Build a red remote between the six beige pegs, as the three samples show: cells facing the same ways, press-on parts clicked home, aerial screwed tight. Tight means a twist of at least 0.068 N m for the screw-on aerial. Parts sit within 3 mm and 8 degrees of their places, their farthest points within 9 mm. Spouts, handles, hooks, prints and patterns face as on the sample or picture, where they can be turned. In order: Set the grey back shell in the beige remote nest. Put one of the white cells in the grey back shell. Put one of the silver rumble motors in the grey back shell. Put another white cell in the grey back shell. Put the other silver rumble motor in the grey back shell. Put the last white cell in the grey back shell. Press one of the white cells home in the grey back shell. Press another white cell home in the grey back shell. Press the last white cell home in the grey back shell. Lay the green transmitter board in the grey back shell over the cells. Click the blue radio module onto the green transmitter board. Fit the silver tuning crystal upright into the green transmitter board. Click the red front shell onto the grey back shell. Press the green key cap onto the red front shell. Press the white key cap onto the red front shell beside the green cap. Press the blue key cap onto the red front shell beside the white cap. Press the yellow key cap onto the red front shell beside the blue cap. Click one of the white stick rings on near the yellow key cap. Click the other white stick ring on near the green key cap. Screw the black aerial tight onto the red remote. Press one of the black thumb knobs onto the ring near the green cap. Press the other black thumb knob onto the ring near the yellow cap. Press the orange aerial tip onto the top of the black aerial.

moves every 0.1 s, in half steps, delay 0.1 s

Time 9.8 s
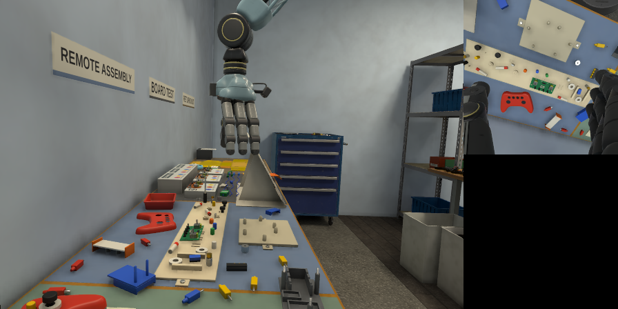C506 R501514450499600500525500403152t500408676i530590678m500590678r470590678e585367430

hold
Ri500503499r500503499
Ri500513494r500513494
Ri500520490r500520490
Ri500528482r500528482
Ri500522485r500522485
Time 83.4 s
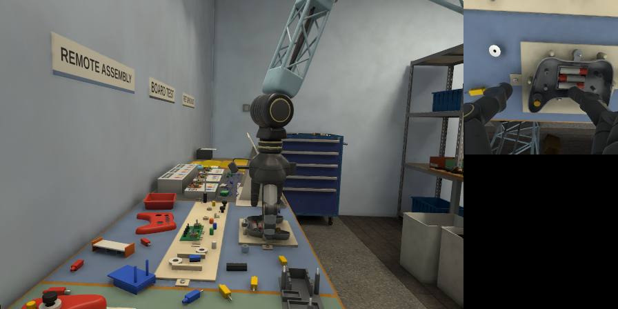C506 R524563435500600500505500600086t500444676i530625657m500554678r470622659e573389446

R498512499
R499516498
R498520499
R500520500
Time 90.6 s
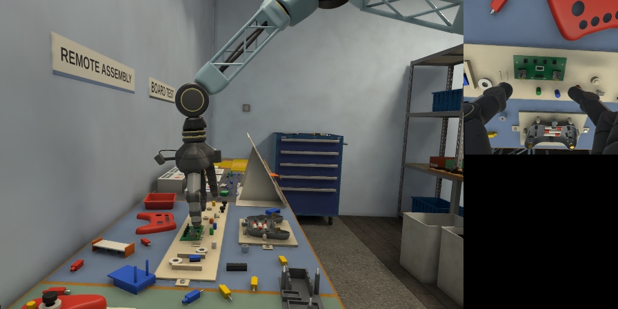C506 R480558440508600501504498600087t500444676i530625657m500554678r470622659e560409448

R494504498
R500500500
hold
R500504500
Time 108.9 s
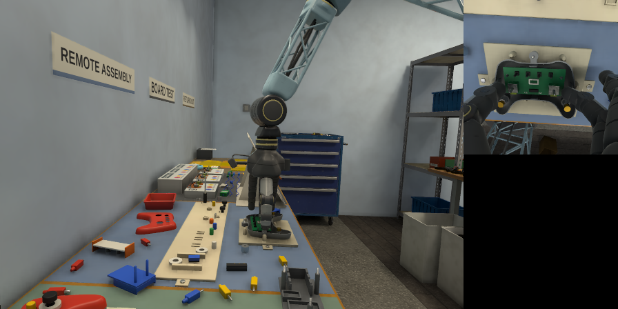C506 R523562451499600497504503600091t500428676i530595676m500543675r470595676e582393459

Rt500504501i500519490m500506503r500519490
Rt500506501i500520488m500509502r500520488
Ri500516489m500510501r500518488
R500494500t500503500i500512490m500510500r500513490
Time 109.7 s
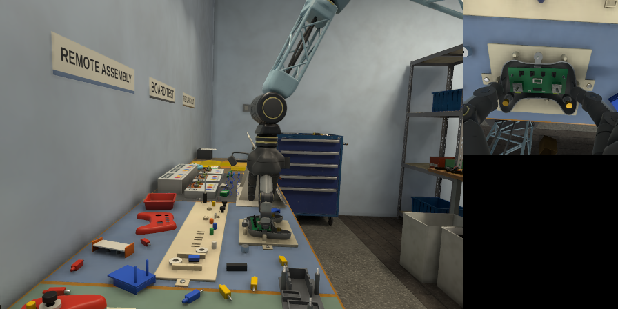C506 R523560451499600497504503600106t500429676i530622659m500559678r470623659e583391458

R500476500t500498500i500501499m500502500r500501499
R500478500i500501499m500503500
R500482500t500498500
R500488500t500501500r500501499
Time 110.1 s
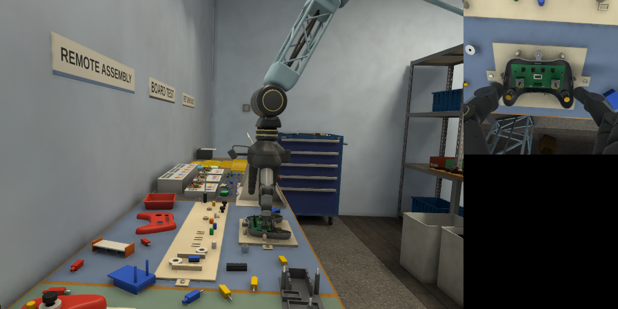C506 R523555451499600497504503600109t500430676i530624658m500562678r470624658e586388457

R500494500
R500496500t500502500e507502506
Rt500502500
R500500500t500503500
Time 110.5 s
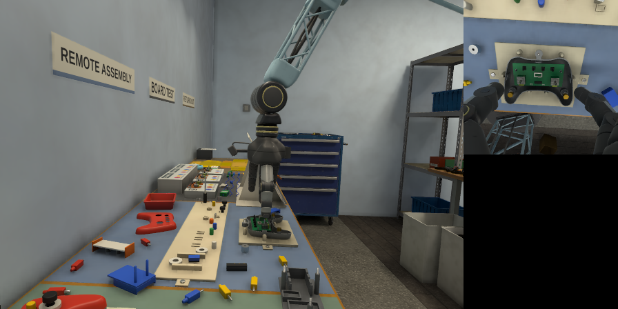C506 R523553451499600497504503600110t500431676i530624657m500564678r470625657e587387458

Rt500503500
hold
hold
R495500494500498500500t500502500m500497500
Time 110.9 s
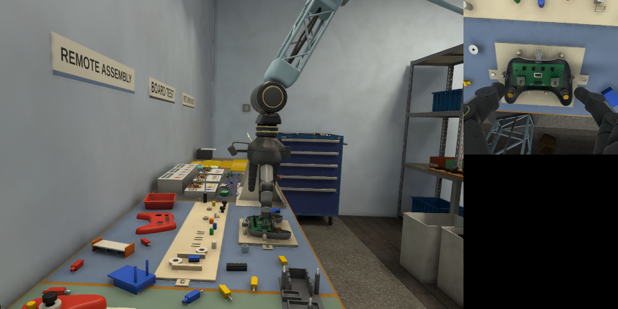C506 R523553451499600497504503600107t500433676i530624657m500564678r470625657e587387458

R491502489500494500500t500505500m500494500
R488504484500492500500t500509500m500491500
R486504483500490500500t500511500m500489500
R483504480502486501500t500509500m500488500
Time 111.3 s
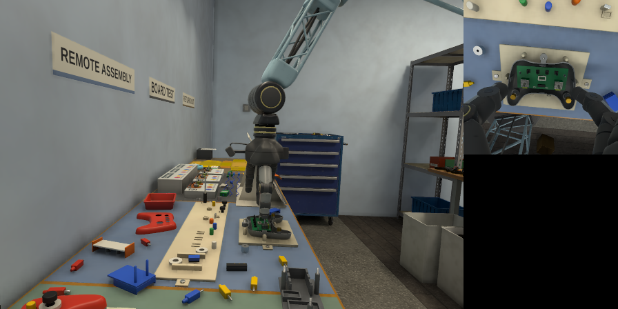C506 R522554448499600497500503600095t500439676i530624657m500557678r470625657e586388457

R478504475502482501500t500507500m500488496
R476506470502478501500t500506500m500488491
R474506469502476501500t500506500m500489486
R472508469502472501500t500508497m500490486e478516496
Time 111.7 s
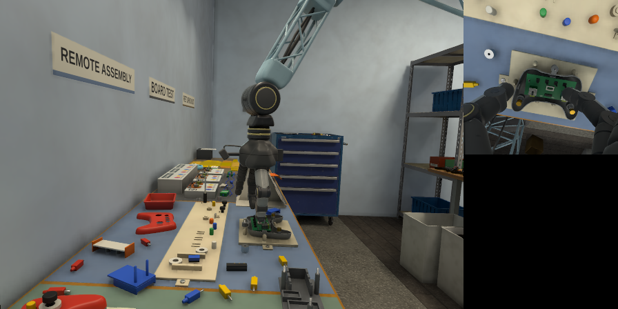C506 R516555442499600498484501599068t500448676i530624657m500540670r470625657e581390454

R469508464502466501500t500510491m500490490e478520498
R470508462502462501500t500511486m500490495e474520495
R468508461502460501500t500511485m500490499e474518490
R468508461504458501500t500510489m500495500e474518490
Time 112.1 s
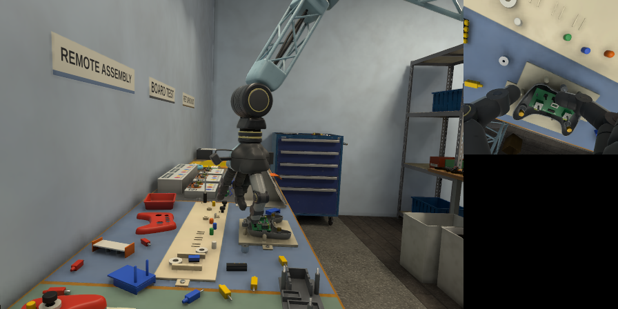C506 R510557435499600500459500591043t500461664i530624657m500528660r470625657e576394453

R470508462504458501500t500508494m500495500
R469506464501458502500t500506498
R469508464501458502500t500505500m500498500
R469508464502458501500t500505501
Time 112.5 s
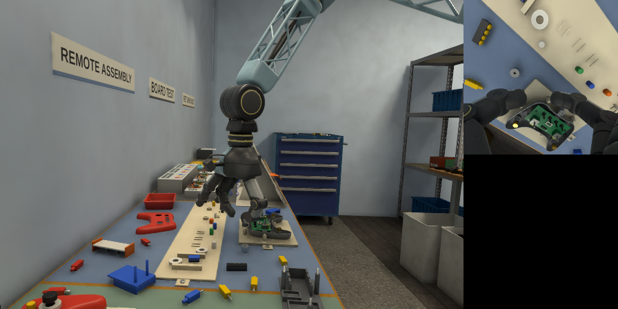C506 R504558428498600501437498577031t500469657i530624657m500523660r470625657e572397452

R470508462502458501500t500503501e479522494
R470508462501458502500t500503500i500499501m500497499r500498501e480522496
R469508464501458504500t500501500i500501500m500499500r500501500e480522496
R467508463501458502500r500501500e481522494
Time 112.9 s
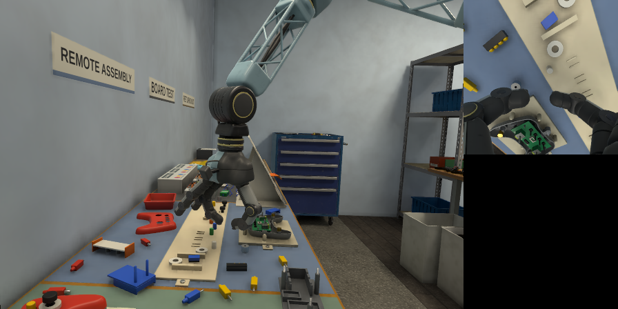C506 R498560420497600502416496554026t500473658i530624657m500522660r470623658e567401451

R468508461501458502500t500502500m500501500e481524494
R468508461501462502500e479524494
R469506464501464504500m500501500e481522494
R472508467501468502500i500502498r500501499e481522492
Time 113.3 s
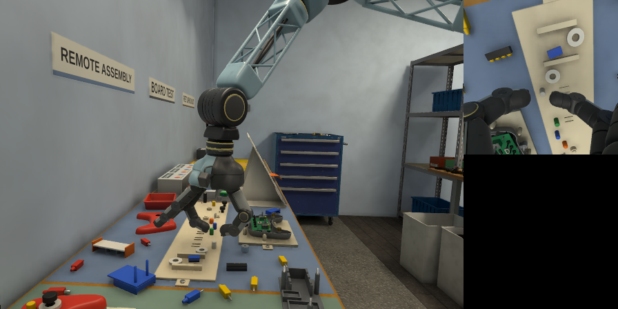C506 R491562413495600502404494528025t500474658i530623659m500522660r470624658e563406449

R474508467501474502500e483522493
R476506470499478502500e483518493
R479506473499482502500e485516494
R481506480499486502500i500503497
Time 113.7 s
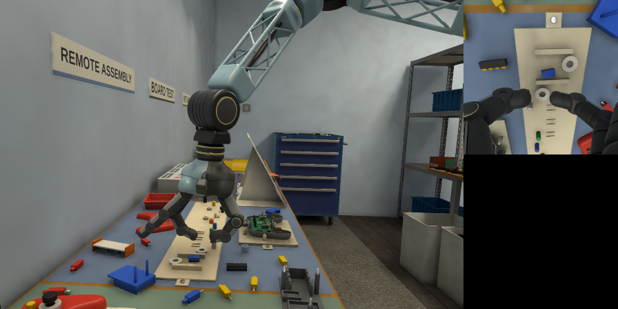C506 R486563406493600501401493510025t500474658i530623659m500523660r470623658e559411448

R484506483499488502500
R487506486499492502500
R491506487500494500500
hold
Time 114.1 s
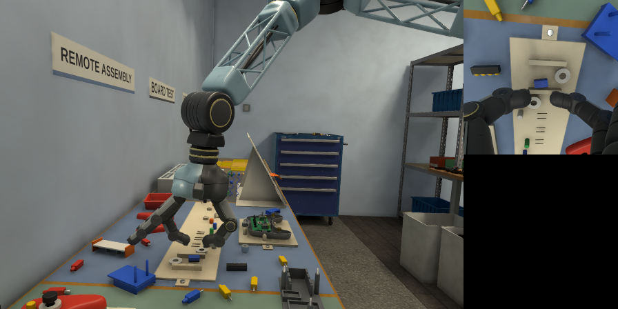C506 R482565402492600500400492502025t500475658i530622659m500523660r470623658e557414447

hold
hold
R500500500
R498502499
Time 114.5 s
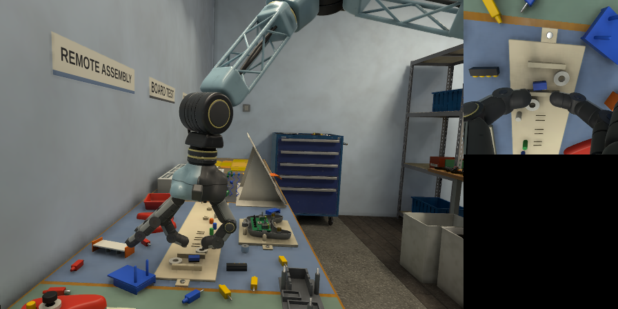C506 R482565402492600500400492501025t500475658i530622659m500523660r470623658e556414446

R499510498499502502500
R501518498499504502500
R501522498
R501522498
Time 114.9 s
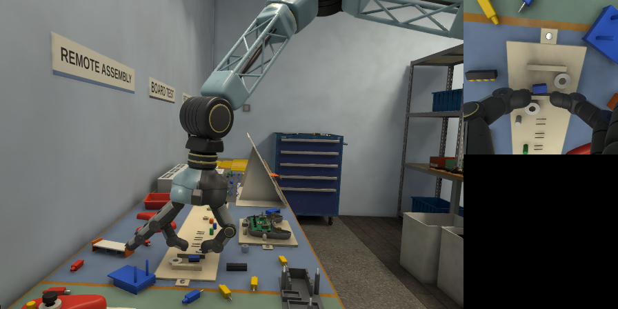C506 R482567402492600500400492503025t500475658i530622659m500523660r470623658e556415446

R500518500
R500514500
hold
hold
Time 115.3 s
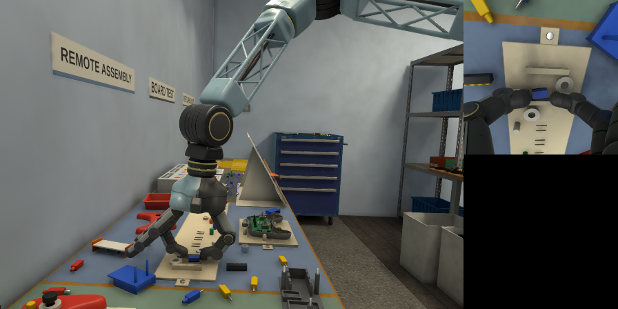C506 R482571402492600500400492503025t500475658i530622659m500523660r470623658e554417445

hold
Rt500503500i500502498m500497500r500501499
Rt500507500m500495500
Rt500510500
Rt500504500m500495500r500502498
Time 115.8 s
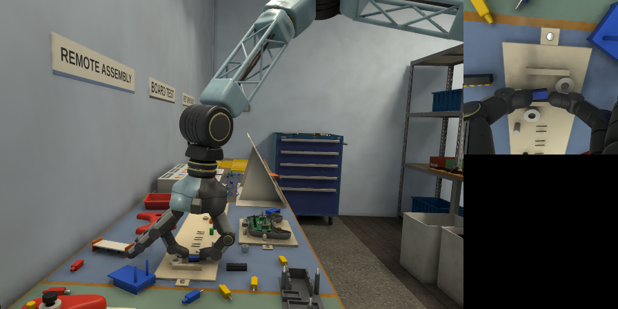C506 R482571402492600500400492503017t500479658i530621660m500520660r470623659e554417445

Rt500498500m500499500
Rt500499498i500501499m500495497r500500499
Rt500500498i500498502m500494497r500497503
Rt500502499i500495504r500495504
R502492501t500503499i500494504r500495504
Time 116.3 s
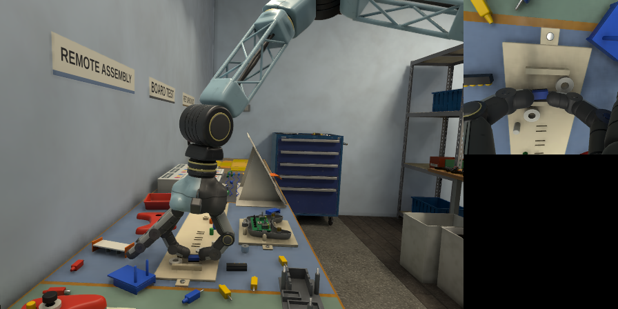C506 R482571402492600500400492503016t500478658i530620661m500518659r470620661e554417445

R502476501i500493505m500495498r500494505e509486505
R503464518t500504498i500492506r500492506e521478514
R505462545500502500500t500503499i500492505m500497499r500495504e531478528
R511476576500504500500t500502499i500495503r500499500e539486543
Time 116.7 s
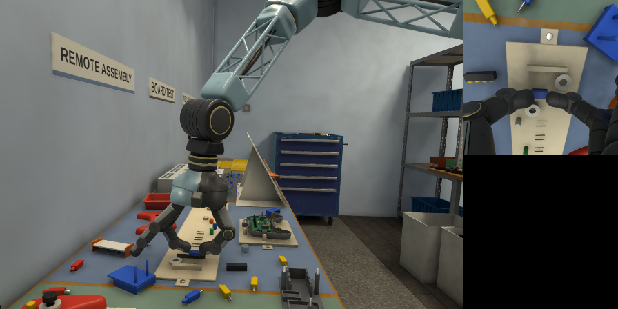C506 R482567403492600500400492503015t500479658i530613667m500517659r470613667e556415446

R514494594500506500500i500501499m500498499r500504497e541500552
R513514591501506498500i500501499e532512547
R510528572501504498500i500501499r500500499e519522535
R506532543i500500499r500500499e506522521
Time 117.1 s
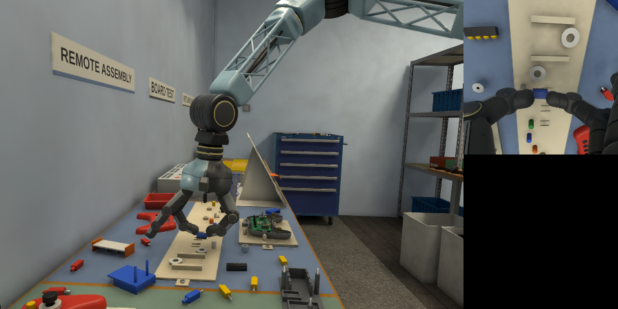C506 R485566422492600501401492507015t500479658i530609669m500518660r470614666e564415457

R504528520e498518508
R500516506i500502499r500498501e496510501
R500510500e497504497
R501502498e499500498
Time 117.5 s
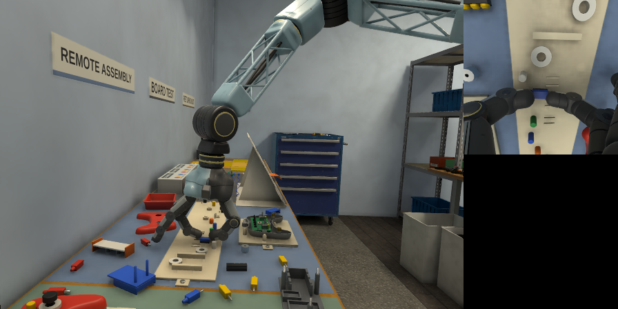C506 R485571426492600501401492507015t500479657i530610668m500518660r470612667e564418458

Re500498500
hold
hold
Rt500501500m500499500
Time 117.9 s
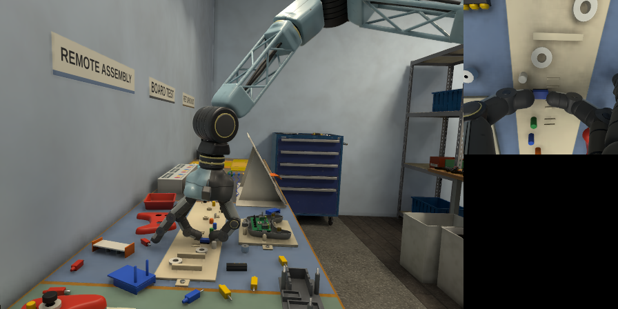C506 R486571426492600501401492507015t500479657i530610668m500518660r470610668e564418458

Rt500500501m500499500
Rt500499500m500501500
hold
Rt500498500m500502500
Rt500498500m500502500
Rt500497500i500507495m500503500r500507495
Ri500510492r500510493
Ri500511491m500502500r500511492
Ri500508493r500508494
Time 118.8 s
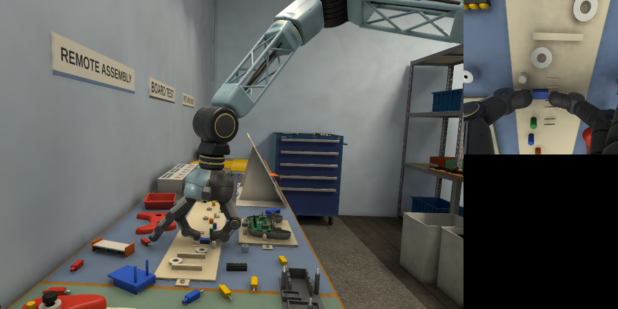C506 R486571426492600501401492507022t500476657i530619662m500522660r470619662e564418458

Ri500506496r500506496
hold
R500494500
R500486500
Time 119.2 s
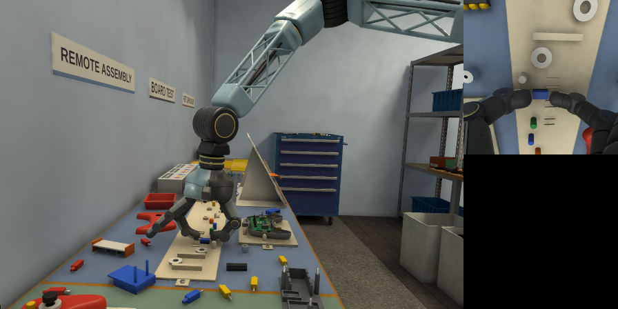C506 R486571426492600501401492507023t500475657i530625657m500522660r470624658e564418458

R500478500500506500500r500501499
R500474500500516500500
R500478500500536500500t500504500m500497500e501474484
R500484500500562500500t500502500i500499501m500498499r500501499e490472470
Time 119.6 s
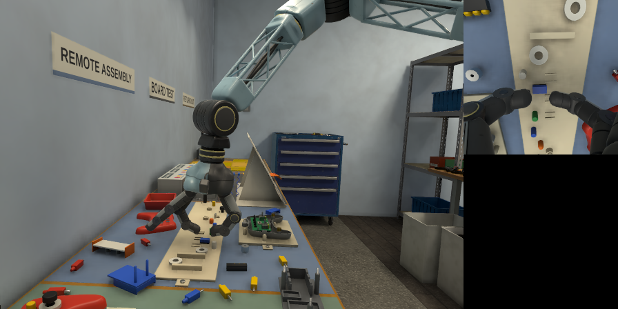C506 R486566426492600501401492515023t500475657i530624657m500522660r470623659e565415457

R501492498500584500500t500503499i500495504m500495498r500498502e481474459
R501492498501592498500t500501500i500500499m500498500r500502498e478472454
R500494500499594498500i500501499m500499500r500502498e480476456
R499494502498594499500t500502499i500498502m500497499r500499500
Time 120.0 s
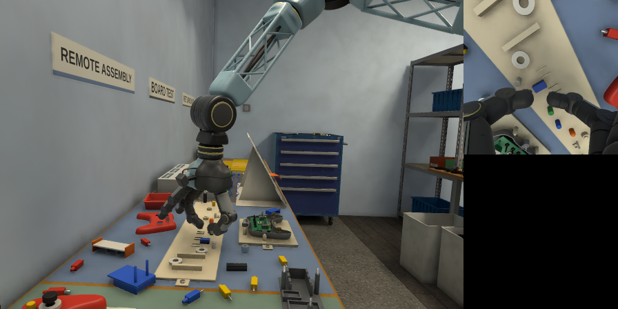C506 R486564426495600505426493567017t500478657i530622659m500518659r470622660e562409450

R499494502500594500500t500501501i500502499m500500501r500503497e481480459
R500494500500592500500t500501500i500500501m500498500r500503497
R500498500500580500500t500500501i500503498m500501502r500506495
R500506500500560500500e486498475
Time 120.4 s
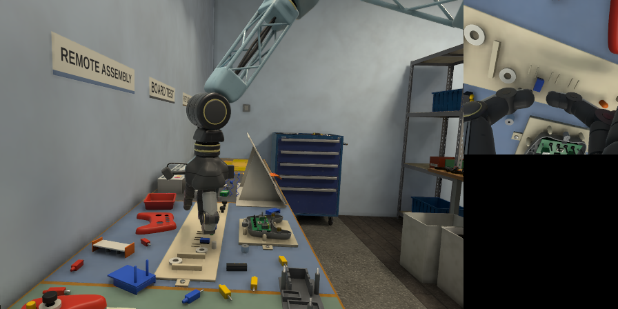C506 R486563426499600506483494598015t500479658i530624658m500517659r470620661e558405441

R500510500500536500500
Rm500501500
R502502501
hold
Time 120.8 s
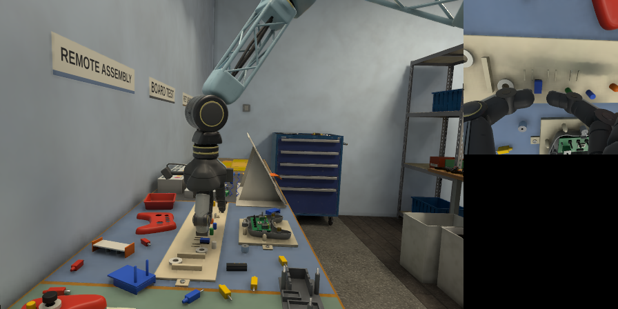C506 R486565426500600506506494600016t500479658i530625657m500519660r470624657e556405438

hold
R501508498500500500500t500501500
R501518496500502500500
R499524496
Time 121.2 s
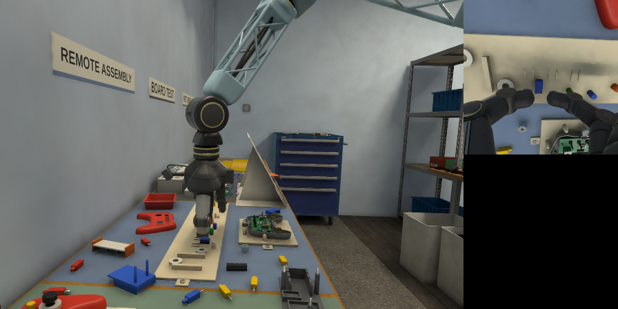C506 R486566426500600506506494600016t500479658i530625657m500519660r470624657e556405438

R499522498
R501518498
R502514501
hold
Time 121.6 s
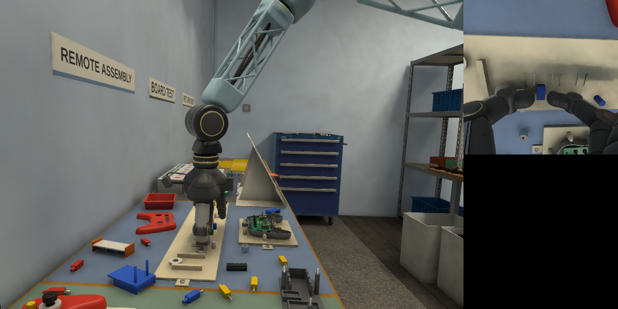C506 R486571425500600505506495600016t500479658i530625657m500519660r470624657e553409437

R500502500
hold
hold
Rt500502500m500498500
Rt500505500m500495500
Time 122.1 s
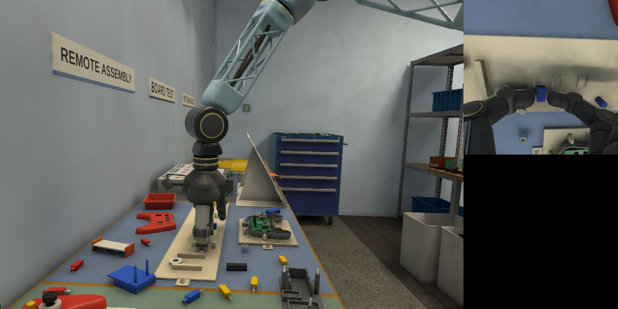C506 R486571425500600506506494600016t500479658i530625657m500519660r470624657e553409437

Rm500495500
Rt500504500m500495500
Rt500504500m500495500
Rt500499499m500499499
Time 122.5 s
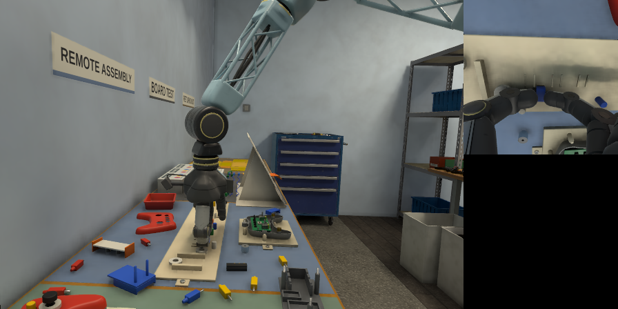C506 R486571425500600506506494600007t500484658i530625657m500514661r470624657e553409437

Rt500501498i500497502m500496497r500499501
Ri500493506m500495497r500495504
R502498501t500503499i500493506r500492506
R504484501t500503499i500492506m500495498r500492507
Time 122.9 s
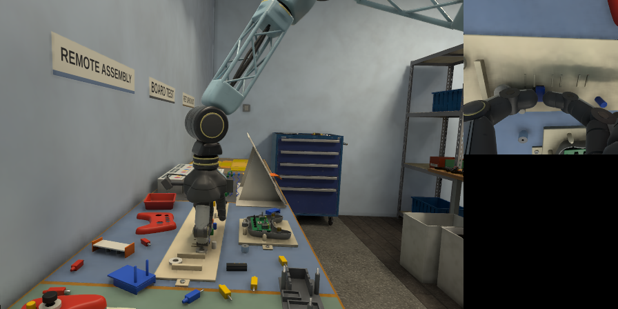C506 R486571425500600506506494600006t500483657i530621660m500513660r470621660e553409437

R509470505500496500500i500492506r500492506
R530460519500474500500t500504498i500492506r500492506e537468530
R553462532498450499500i500492505r500492505e556464552
R571470542498426499500i500492505r500492505e567468564
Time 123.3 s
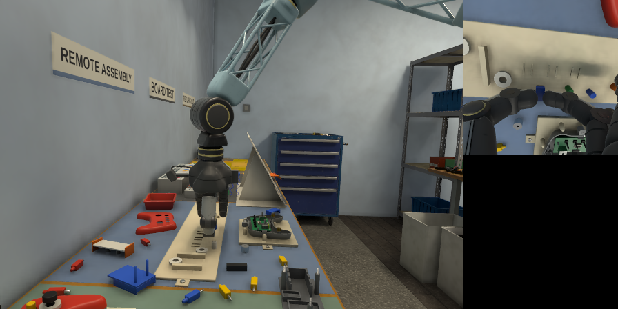C506 R490565428499600506494494600005t500484658i530611667m500513660r470612667e557404439

R573478542498410499500i500492505m500494497r500492505e569476568
R568486539501406498500i500492505r500492505e569486570
R561486539501410498500i500492504r500493504e569492568
R560488537498412499500
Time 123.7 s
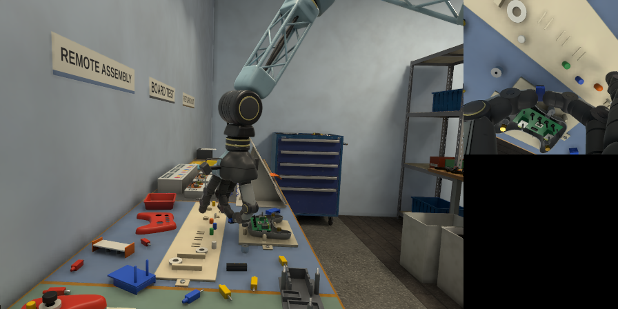C506 R504561436496600505437494578005t500484658i530602673m500513660r470602673e570398452

R560486537498414499500i500495502
R564488538498416499500e576498562
R569492541499418498500e581504564
R564504538501434498500i500498501r500498500e567512555
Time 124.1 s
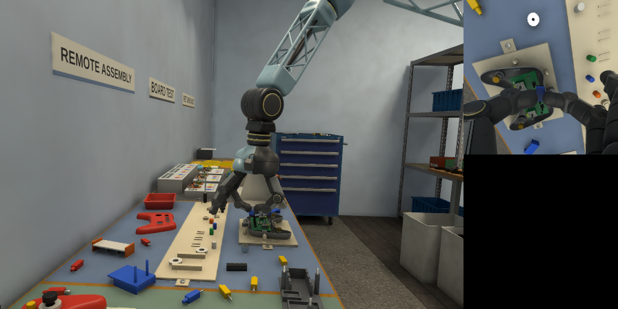C506 R517558444494600501404494527005t500484658i530596675m500513660r470599675e585397464

R543520525500460500500e533518535
R518526510500482500500r500498501
Rr500497501
R502504501
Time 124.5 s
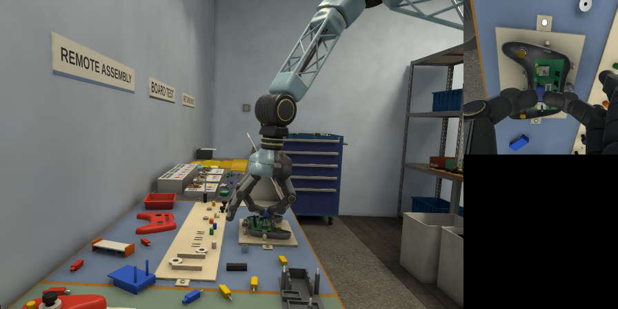C506 R524561448494600500400494501005t500484658i530595676m500513660r470597675e594400472

hold
hold
R501506502501498498500
R501512502
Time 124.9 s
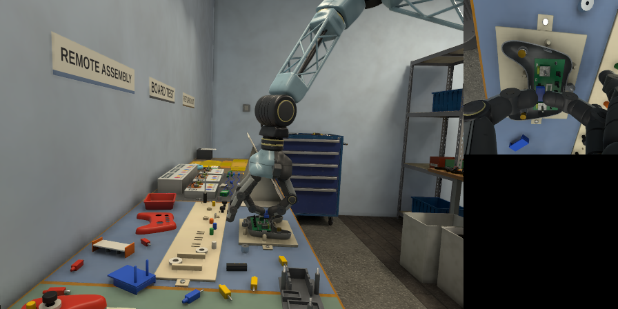C506 R525562449494600500400494501005t500484658i530595676m500513660r470594676e594400472

R501514502498498499500
R499512502
R501508502
R500508500
